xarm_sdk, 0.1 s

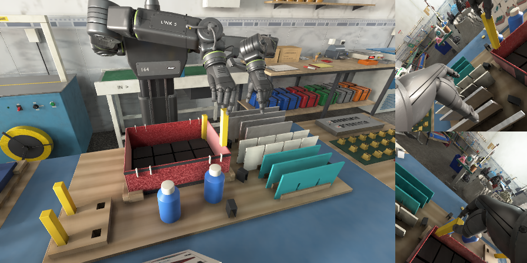R 591 128 256, 4 4 -100, 100 0 4, 6, tips 13 27 104, 13 53 105, 6 38 52, -9 36 47, -17 32 45. L 494 284 208, 0 0 -100, -100 0 0, 61, tips 13 11 103, 13 -89 104, 5 -37 62, -8 -34 56, -18 -33 50. Base. Camera 1034 -86 482, -82 25 -52, 28 96 1
right.set_servo_cartesian([590.6, 127.7, 256.0, 177.9, -2.4, 90.4])
right.set_gripper_position(58)
right.move_thumb(13.2, 27.0, 104.3)
right.move_index(13.4, 52.6, 105.1)
right.move_middle(5.8, 37.7, 52.4)
right.move_ring(-8.7, 36.3, 47.4)
right.move_little(-17.3, 32.4, 44.7)
left.set_servo_cartesian([494.1, 284.0, 207.8, 179.9, -0.1, -90.0])
left.set_gripper_position(642)
left.move_thumb(12.7, 10.6, 103.2)
left.move_index(12.9, -88.9, 103.9)
left.move_middle(5.0, -36.8, 62.3)
left.move_ring(-8.5, -33.8, 55.8)
left.move_little(-18.1, -33.2, 49.9)
base.move(0.0, 0.0, 0.0)

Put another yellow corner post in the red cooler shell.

right.set_servo_cartesian([590.4, 127.7, 238.2, 176.4, -2.5, 90.4])
right.set_gripper_position(0)
right.move_thumb(14.8, 39.9, 100.2)
right.move_index(15.0, 40.7, 101.4)
right.move_middle(5.8, 37.8, 52.3)
right.move_ring(-9.0, 35.8, 46.5)
right.move_little(-16.9, 32.7, 44.8)
left.set_servo_cartesian([494.1, 284.1, 207.7, 180.0, -0.1, -90.0])
left.set_gripper_position(639)
left.move_thumb(12.6, 10.4, 103.3)
left.move_index(13.3, -89.1, 104.2)
left.move_middle(4.8, -36.3, 63.1)
left.move_ring(-8.5, -33.9, 55.7)
left.move_little(-17.9, -33.3, 49.9)
base.move(-0.1, -0.1, 0.0)
